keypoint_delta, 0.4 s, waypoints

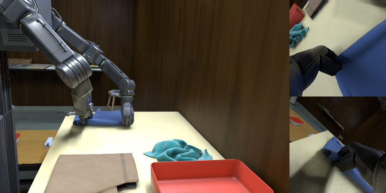R -296 437 1205, -5 94 34, -15 -34 93, 3, tips 12 38 100, 17 53 105, 4 55 104, -11 54 103, -23 54 92. L -90 438 1234, -5 94 33, -15 -33 93, 4, tips 13 -36 101, 17 -53 104, 3 -53 104, -11 -53 103, -23 -54 92. Base. Camera 454, 1 23 97, 100 -4 0

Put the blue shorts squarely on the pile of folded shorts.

R499503502499498504500501495t506525485i499479492m500490496r501491497l500496500 L500502503500501498499498506t504473483i499520492m501509497r500504500l500503500 B500500500
